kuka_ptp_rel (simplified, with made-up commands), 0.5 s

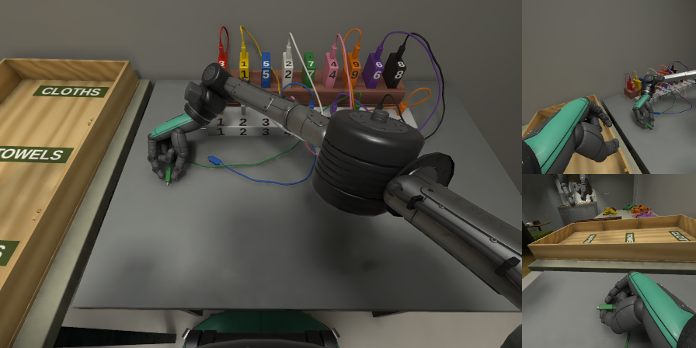R joints 76 -16 -81 24 122 -75 -40, 438 200 15, -66 10 -74, 16 99 -1, 5, tips 15 32 124, 16 61 125, 7 44 71, -10 41 63, -22 40 57. L joints 90 129 -90 123 147 -44 -34, 342 399 193, 16 -55 -82, -96 11 -26, 13, tips 15 -28 124, 15 -67 125, 6 -44 74, -10 -40 66, -21 -39 59. Torso joints 224. Base. Head 0 48. Camera 140 0 461, 55 0 -83, 0 -100 0

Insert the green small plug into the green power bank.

R: GRIP(12.5)
R: SET_thumb({thumb_x 0.0, thumb_y -1.6, thumb_z 0.5})
R: SET_index({index_x -0.5, index_y 1.8, index_z 0.5})
R: SET_middle({middle_x 0.1, middle_y 0.0, middle_z 2.6})
R: SET_ring({ring_x 0.0, ring_y -0.5, ring_z 1.1})
R: SET_little({little_x 0.4, little_y -0.5, little_z 1.1})
